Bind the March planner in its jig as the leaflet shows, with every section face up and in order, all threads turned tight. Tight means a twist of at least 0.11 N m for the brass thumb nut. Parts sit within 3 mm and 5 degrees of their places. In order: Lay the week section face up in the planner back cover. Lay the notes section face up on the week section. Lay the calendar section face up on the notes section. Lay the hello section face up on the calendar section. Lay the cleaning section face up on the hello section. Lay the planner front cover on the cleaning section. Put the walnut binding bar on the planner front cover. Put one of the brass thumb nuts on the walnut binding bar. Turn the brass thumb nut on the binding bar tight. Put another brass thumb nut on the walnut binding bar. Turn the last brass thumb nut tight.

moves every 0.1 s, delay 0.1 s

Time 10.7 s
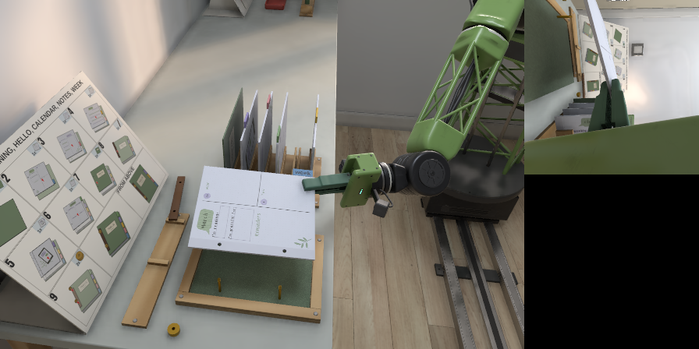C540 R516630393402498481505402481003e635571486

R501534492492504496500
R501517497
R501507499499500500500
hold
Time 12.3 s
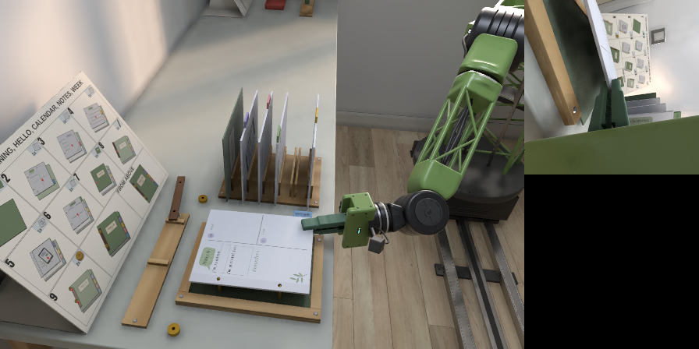C540 R516649389401504487497400495003e636591482

R500512500
R500509500
R500505500
hold
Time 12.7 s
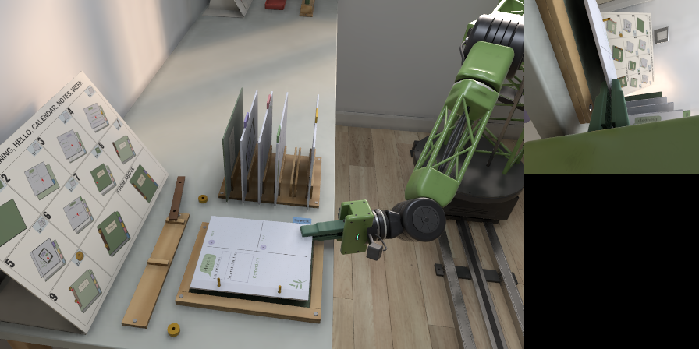C540 R516653389401504487497400495003e636595481

R500500500
hold
R500500500500500500510
R500500500500500500506
hold
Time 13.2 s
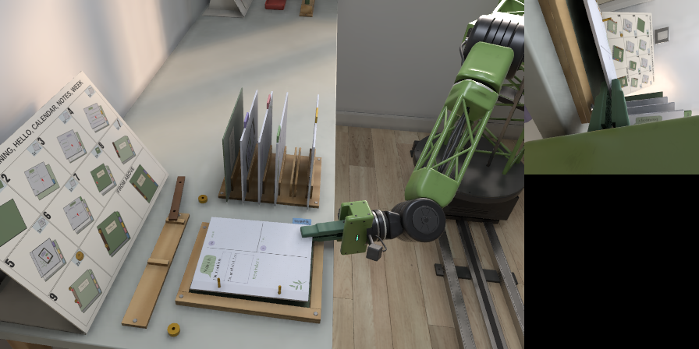C540 R516653389401504487497400495008e636595481

hold
R502500500
R511500499
R520498498501500501510
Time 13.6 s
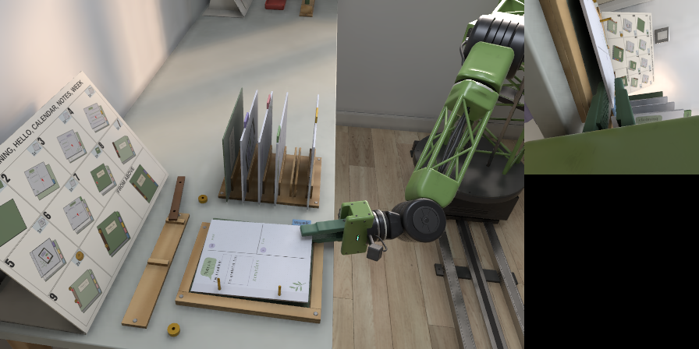C540 R517654389401504487497400495012e636595481

R525488505504497503500
R525479516508494505500
R522470525512492506500
R520468528515491508500
